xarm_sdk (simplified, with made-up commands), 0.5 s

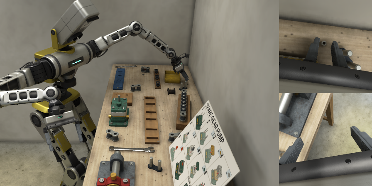R 414 -409 134, 52 -28 -81, -46 -89 0, 110. L 524 625 53, 54 23 -81, 41 -91 1, 28. Base. Camera 1094 -1014 826, -44 77 -47, 86 51 2
right.set_servo_cartesian([414.5, -409.3, 133.8, 179.7, -36.2, -27.2])
right.set_gripper_position(848)
left.set_servo_cartesian([523.6, 625.4, 52.7, 179.5, -35.8, 24.3])
left.set_gripper_position(215)
base.move(0.0, 0.0, 0.0)

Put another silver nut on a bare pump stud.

right.set_servo_cartesian([414.6, -409.4, 133.5, 179.7, -36.2, -27.3])
right.set_gripper_position(850)
left.set_servo_cartesian([532.1, 628.1, 23.0, 179.7, -34.4, 32.6])
